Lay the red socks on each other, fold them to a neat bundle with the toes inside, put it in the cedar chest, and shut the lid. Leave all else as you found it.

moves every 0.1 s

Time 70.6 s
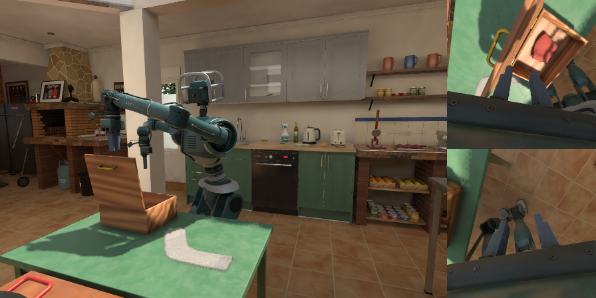C508 R381577633500600500471500596043e377513708 L385534518500600500517500599029e456502503

L486498469501516500500
L485504468501515500500
L484507466502514500500
L485508468502513499500
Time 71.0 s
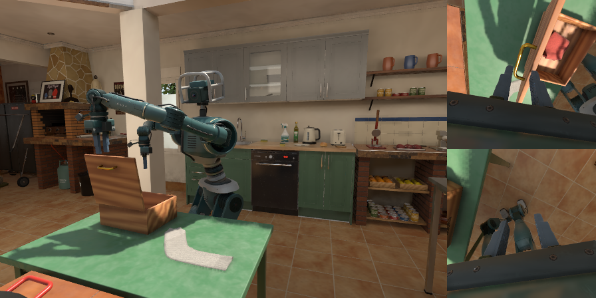C508 R381577633500600500471500596043e377513708 L379536504501600503537496593029e450503507

L491506480501509499500
hold
hold
L500500500
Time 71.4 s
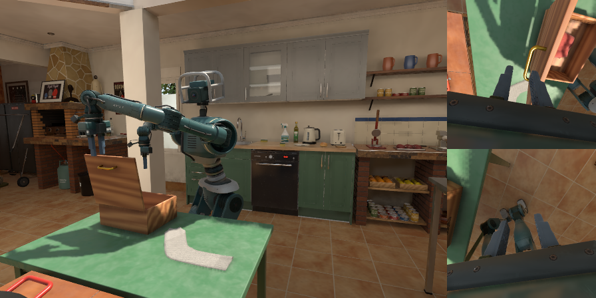C508 R381577633500600500471500596043e377513708 L377537501502600504543496590029e447504510

L500502500
L503513502503500499500
L506524503505500498500
L506529503505500498500
